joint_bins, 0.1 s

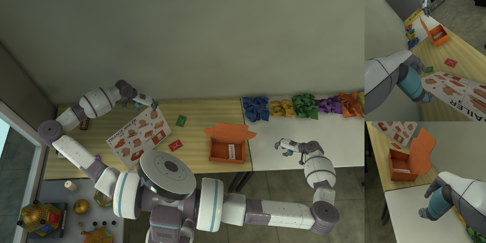R joints 61 94 -65 89 139 -53 -81, 528 -639 960, 5 8 -100, 61 79 9, 23, tips 22 28 153, 22 88 154, 9 54 93. L joints 129 66 -112 111 115 -58 -42, 622 271 1122, 4 10 -99, -23 97 9, 79, tips 21 -8 153, 30 -108 155, 6 -108 155. Torso joints 513. Base. Camera -206 -113 2578, 47 8 -88, 15 -99 -1

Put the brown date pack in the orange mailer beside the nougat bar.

128 128 128 128 128 128 128 50 128 128 128 128 128 128 128 128 128 127 131 131 121 131 120 120 170 128 128 128 128 128 128 128 128 128 128 128 128 128
